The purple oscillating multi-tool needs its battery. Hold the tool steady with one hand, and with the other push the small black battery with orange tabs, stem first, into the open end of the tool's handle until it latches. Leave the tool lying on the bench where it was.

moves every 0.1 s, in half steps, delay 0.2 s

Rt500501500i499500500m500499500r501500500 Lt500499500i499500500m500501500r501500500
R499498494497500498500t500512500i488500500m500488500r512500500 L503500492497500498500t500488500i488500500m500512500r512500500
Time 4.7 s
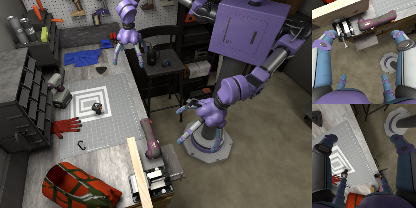C547 R461670506500600500560500420196t500390679i609500679m500609679r391500679 L543678376464593501437475574195t500610679i610500679m500390679r390500679

R495496485489500495500 L507502481493498493500i488500500m500512500r512500500
R492494476480502490500t500510499i490500499m500490499r510500499 L510504469489498488500t500490500i489500500m500511500r511500500
R487494468473502487500t500506499i490500499m500490499r510500499 L514504459485498483500t500494500i489500500m500511500r511500500
R481490459465502485500t500505500i489500500m500489500r511500500 L522502447479498477500t500495500i489500500m500511500r511500500
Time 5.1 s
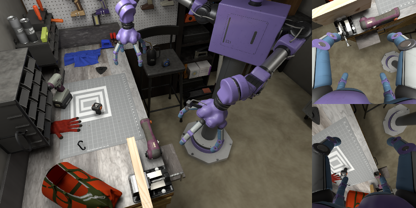C547 R461669505502600497560496420179t500401679i599500679m500599679r401500679 L543678374466594499436478574179t500600679i599500679m500401679r401500679

R476486449458504480500t500505500i488500500m500488500r512500500 L528502437473498471500t500495500i489500500m500511500r511500500
R471484441453504477500t500507500i494500500m500494500r506500500 L533504429469500466500t500493500i489500500m500511500r511500500
R467484436447506476500t500508500i495500500m500495500r505500500 L542504423467500462500t500492500i489500500m500511500r511500500
R464482434442508475500t500509500i497500500m500497500r503500500 L548500421464500460500t500492500i489500500m500511500r511500500
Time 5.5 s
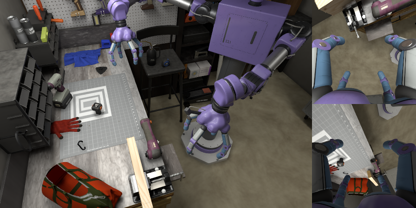C547 R457667494515594468556466424156t500409679i585500679m500585679r415500679 L549679361485597482434503575156t500591679i585500679m500415679r415500679

R460484432441508474500t500501500i491500500m500491500r509500500 L549498422463502458500t500491500i489500500m500511500r511500500
R461484430441508474500t500511501i475500499m500475499r525500499 L551498423464502456500t500491500i495500500m500505500r505500500
R463484431442508472500t500503500i494500500m500494500r506500500 L553498427464502456500t500491500i495500500m500505500r505500500
R464486430442508472500t500501500i508500500m500508500r492500500 L554498434464502456500t500491500i496500500m500504500r504500500
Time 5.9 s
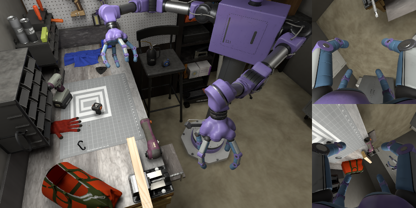C547 R450662479528569434543429444141t500417679i577500679m500577679r423500679 L560679344513590459441540570131t500580679i572500679m500428679r428500679

R467486429442508475500 L552498441462502455500t500501500i497500500m500503500r503500500
R471486430441508477500t500498500 L550498447462502455500t500493499i484500498m500516498r516500498
R474484429440510476500 L547498452465502454500t500495500i499500500m500501500r501500500
R476484430441512474500 L544496457464502456500t500487499i487500498m500513498r513500498
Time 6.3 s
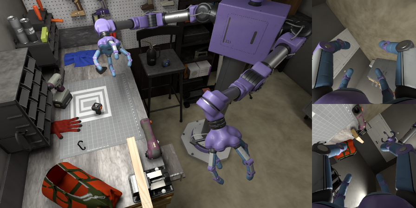C547 R444657464534530411525406477139t500420679i579500679m500579679r421500679 L573677329538569438460573556120t500573679i567500679m500433679r433500679

R478482429442512475500i501500500m500501500r499500500 L540498464464502456500t500499500i507500500m500493500r493500500
R482480432442514475500 L534500472464504456500
R484480433442516475500 L528500478462506455500i509500501m500491501r491500501
R484480435443518473500 L522500483462508455500
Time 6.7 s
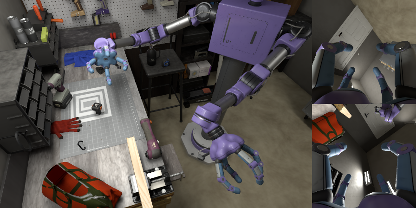C547 R439653451530491405509401513141t500419679i580500679m500580679r420500679 L581676321553541426484591539102t500563679i559500678m500441678r441500678

R484478435446520470500 L515500488464510456500
R485480438447522468500 L510500495466512457500
R487482442448524467500 L506502502466512457500
R488484445450524463500 L500504507464514456500
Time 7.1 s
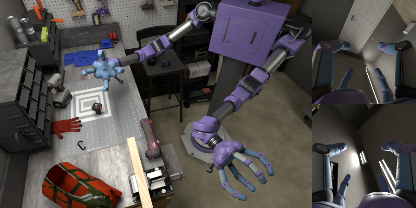C547 R435647437514449415495414551142t500419679i580500679m500580679r420500679 L586674316556502417517598514114t500567679i567500679m500433679r433500679

R489484446453524463500 L497504512464516456500
R491486451455524459500 L496506517466516457500
R493488455456522458500 L494506520466516457500
R494492461457522456500 L494504525466516457500
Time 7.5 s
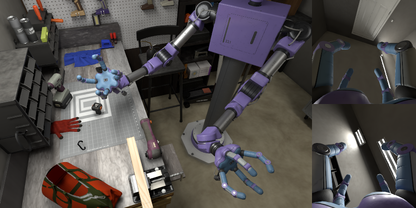C547 R431642426486422439487440579142t500419679i580500679m500580679r420500679 L586673318542466416546588488114t500567679i567500679m500433679r433500679

R496494465460524455500 L493504529467516455500
R499500468462524452500 L493502533467516455500
R499508471464522449500 L492502535464516456500
R503516473467522448500 L491500537464516456500
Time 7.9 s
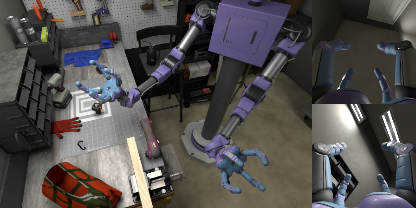C547 R429640419453417469488472595142t500419679i580500679m500580679r420500679 L583672323518437424567564463114t500567679i567500679m500433679r433500679

R508524477471520446500 L490500539466516457500
R514532478472518444500 L490500541466516457500
R520540480473518442500 L488500542464516456500
R528548478477516440500 L488500542464516456500
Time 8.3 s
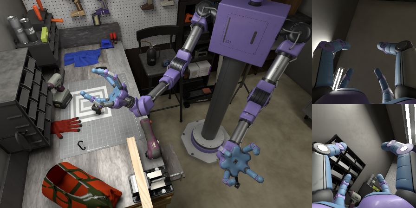C547 R429645414420440500499501600142t500419679i580500679m500580679r420500679 L580672332484419444577525442114t500567679i567500679m500433679r433500679

R537554479478514438500 L487498544463516458500
R546558480478512438500 L485498542465516459500
R553560479479510439500 L483500539466516457500
R563562479478508441500 L484500537464516456500
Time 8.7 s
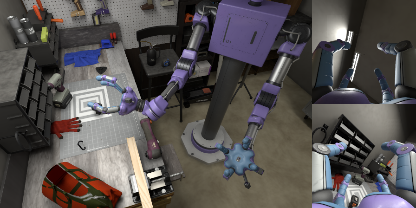C547 R435657409403480516514515598142t500419679i580500679m500580679r420500679 L575672342453418468572485432114t500567679i567500679m500433679r433500679

R572564477477508440500 L485498535464516456500
R579568477477506440500 L484496533464514456500
R583566477478504441500 L481496533464514456500
R589568476480502442500 L480496532464512456500
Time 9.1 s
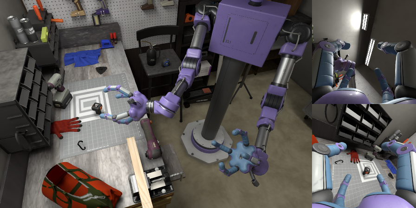C547 R449672405406525521527522594142t500419679i580500679m500580679r419500679 L570672350427432493554448434114t500567679i567500679m500433679r433500679

R589566476480502445500 L480496532467512455500
R592566478481502448500 L480496532467510455500
R591566480482502450500 L478496531466508457500
R590566481483500452500 L476496530468508461500
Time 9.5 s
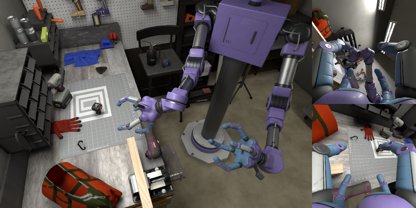C547 R469688399424563516537522590142t500419679i580500679m500580679r419500679 L565673358409460513528420447114t500567679i567500679m500433679r433500679

R586564484486498455500 L477496528472506466500
R577560487487498461500 L481498526477504469500
R565552491490500467500 L483498523481502474500
R550544496493500474500 L487498517486502481500
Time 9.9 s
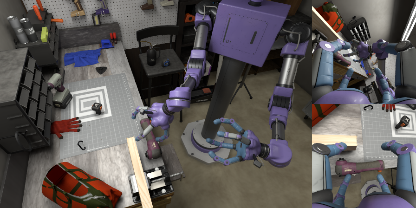C547 R489702395449586506543519588142t500419679i580500679m500580679r419500679 L560674364403489522502406465114t500567679i567500679m500433679r433500679

R537534498493500481500 L489498514490502486500
R523522498496500488500 L493498507492500490500
hold
R500500500 L500500500
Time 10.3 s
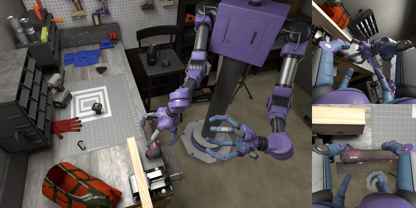C547 R500710394464593501546517587142t500419679i580500679m500580679r419500679 L558674367403503524491404474114t500567679i567500679m500433679r433500679

hold
Rt500502500i499500500m500499500r501500500
R494508501t500505500i495500500m500495500r505500500
R490522501t500505500
R485536502i495500500m500495500r505500500
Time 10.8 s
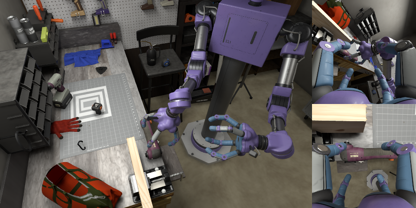C547 R501711393466594501546516587140t500420679i580500679m500580679r420500679 L557674368403506523489404475114t500567679i567500679m500433679r433500679

R483542501i495500500m500495500r505500500
R481544500t500502500i495500500m500495500r505500500
R479542499t500505500i495500500m500495500r505500500
R479536499i495500500m500495500r505500500
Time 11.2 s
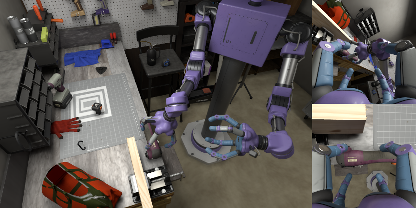C547 R497719394466594501546516587130t500424679i574500679m500574679r426500679 L557674368403506523489404475114t500567679i567500679m500433679r433500679

R481526500t500504500i495500500m500495500r505500500
R488514500t500505500i495500500m500495500r505500500
R496506500t500505500i495500500m500495500r505500500
Rt500505500i495500500m500495500r505500500
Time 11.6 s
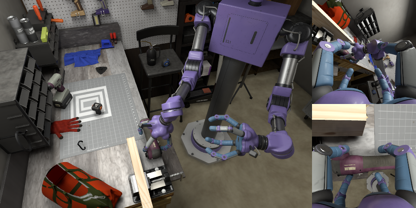C547 R493726394466594501546516587119t500430679i568500679m500568679r432500679 L557674368403506523489404475114t500567679i567500679m500433679r433500679

R500502500t500505500i495500500m500495500r499500500
R500502500t500505500i495500500m500495500r499500500
Rt500505500i495500500m500495500
R503502499t500506500i495500500m500495500
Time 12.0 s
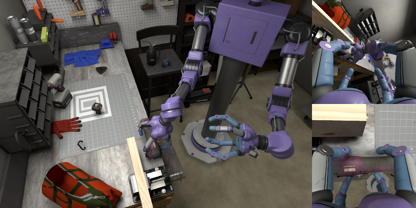C547 R493726393466594501546516587109t500435679i563500679m500563679r435500679 L557674368403506523489404475114t500567679i567500679m500433679r433500679

Rt500506500i495500500m500495500
R500504500t500506500i495500500m500495500
Rt500506499i495500500m500495500
Rt500506500i495500500m500495500 L500500500
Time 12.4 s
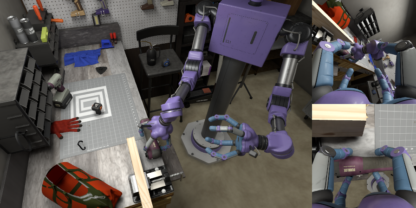C547 R493727393465594501547516587097t500441679i557500679m500557679r434500679 L557674368403506523489404475114t500567679i567500679m500433679r433500679

Rt500505500i495500500m500495500
R500500500t500501500i495500500m500499500
R500500500t500499500i495500500m500501500
Ri495500500
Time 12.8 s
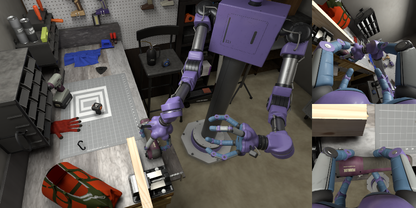C547 R493727393466594501546516587085t500448679i550500679m500552679r434500679 L557674368403506523489404475114t500567679i567500679m500433679r433500679

Ri495500500
Rt500502500i499500500m500498500r501500500
Rt500514496i483500494m500481495r519500497
Rt500525491i467500485m500465486r536500490
Rt500530487i459501478m501457479r543500485
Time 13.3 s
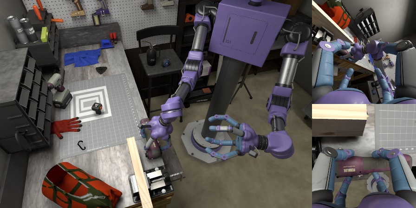C547 R493727393466594501546516587087t500447679i546500679m500553679r434500679 L557674368403506523489404475114t500567679i567500679m500433679r433500679

Ri464504481m504460481r539497486
Ri467508483m507463483r538493486
Ri471512485m511466485r530486489
Ri471514485r530485489
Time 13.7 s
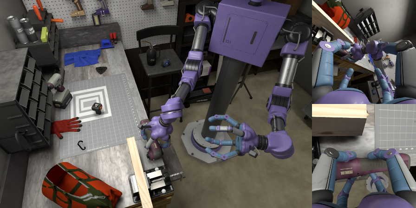C547 R493728394466594502546515587068t500456677i535492675m493543676r448509676 L557674368403506523489404475114t500567679i567500679m500433679r433500679

Ri471515485m512466485r530483489
hold
Ri471517485m514466484r531481488
R501492498
R501490498i470519484m515466483r531479487
Ri470520483m516466483r530478487
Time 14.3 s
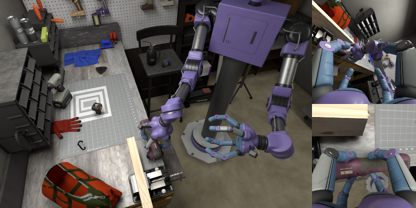C547 R493728394465594502546515587068t500456677i535493675m493543676r448507677 L557674368403506523489404475114t500567679i567500679m500433679r433500679

Ri470520483m517466483r530477487
R500494500i470521483r530476487
Ri470522483m518466483r530475487
R500480500i470523483m519466483r530474487 L492498502
R501464498i469524482m520466483r530473487 L480496506501500503500
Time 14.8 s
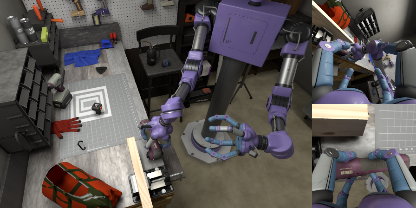C547 R493727393466594502546515587068t500456677i535494675m493543676r448507677 L557674368403506523489404475114t500567679i567500679m500433679r433500679

R503442495496502500500 L469494508500502504500
R507424493496504500500i469525482m522465482r530472486 L463494510500502504500
R506412487493508500500 L454494509501500506500
R503406481489512502500t499524489i471525482m524465481 L445492512501500506500
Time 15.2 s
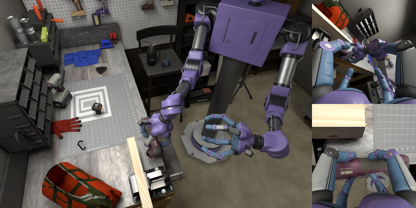C547 R493719393466594501547517587068t500456677i535495675m492544676r447506677 L552673369403504524490404476114t500567679i567500679m500433679r433500679

R495404478486514503500 L436490514501502506500
R488404478483518504500i471525483m526464481r530472487 L431486515501502506500
R480404480479520503500 L427486518501500506500
R478404479476522504500t499524490m527464481 L425486521500500504500
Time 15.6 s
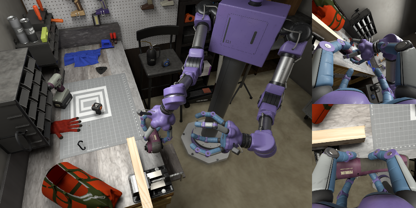C547 R494703389464593497553523582068t500456676i535495675m492544677r447506677 L542672371403500525494403475114t500567679i567500679m500433679r433500679

R478404479473524504500 L426486519500500504500
R482406479472526503500t499523490m528464480r529472487 L431486520501500506500
R480406483472526503500 L436486519
R482406484472524503500 L443488518501500503500
